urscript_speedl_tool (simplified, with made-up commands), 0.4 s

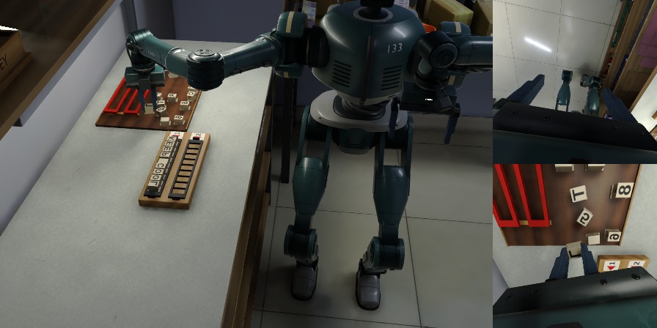R -306 891 1425, -1 100 -1, 100 1 9, 24. L 378 721 1015, 0 100 0, -98 0 19, 110. Base. Camera 1790, -1 62 79, 100 1 0

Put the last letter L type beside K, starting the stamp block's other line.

right: speedl(in_tool([-0.074, 0.057, -0.071, 0.00, 0.01, -1.34]), a=5)
right: rq_move(228)
left: speedl(in_tool([0.000, 0.000, 0.000, 0.00, 0.00, 0.00]), a=5)
left: rq_move(0)
set_base([0.000, 0.000, 0.000])
